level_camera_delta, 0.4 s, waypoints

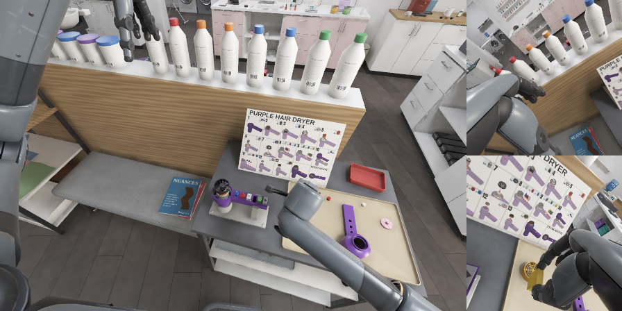R 217 611 333, 1 100 4, 57 -3 82, 11, tips 17 27 123, 25 64 125, 6 45 63, -14 43 57. L -198 153 456, 0 100 0, -10 0 -99, 96, tips 17 13 122, 29 -106 123, 6 -107 125, -18 -107 121. Base. Camera 1624, 0 75 66, 100 0 0

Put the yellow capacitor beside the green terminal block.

R405481521500495501489t501507498i500495498m500499500r500500500 L500500500 B500500499
